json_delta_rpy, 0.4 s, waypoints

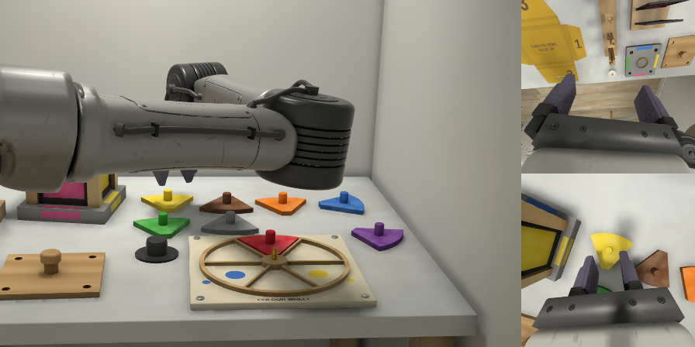R 519 -563 64, 50 8 -86, 15 -99 -1, 36. L 444 -68 289, 1 -2 -100, -52 -85 1, 94. Camera -666 -247 420, 89 -35 -28, -36 -93 3

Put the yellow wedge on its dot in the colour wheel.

{"right": {"position": {"x": 20.8, "y": 2.8, "z": -23.2}, "rotation": {"roll": -0.3, "pitch": 0.0, "yaw": 1.5}}, "left": {"position": {"x": -0.6, "y": -0.4, "z": -0.4}, "rotation": {"roll": -0.1, "pitch": 0.1, "yaw": 0.0}}}
